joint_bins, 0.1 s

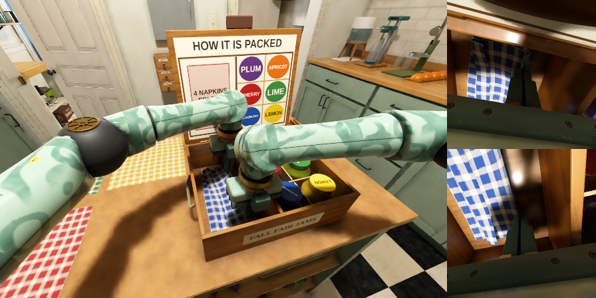R joints 110 25 -100 113 122 -97 101, 438 -64 47, 1 0 -100, 27 -96 0, 2. L joints 105 -2 -96 54 127 -104 104, 602 -15 46, 1 1 -100, 27 -96 -1, 2. Torso joints 229. Base. Head 0 38. Camera 201 0 435, 79 0 -62, 0 -100 0

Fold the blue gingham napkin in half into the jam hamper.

130 127 129 128 130 127 129 0 129 129 128 130 129 127 129 0 128 128 128 128 128 128
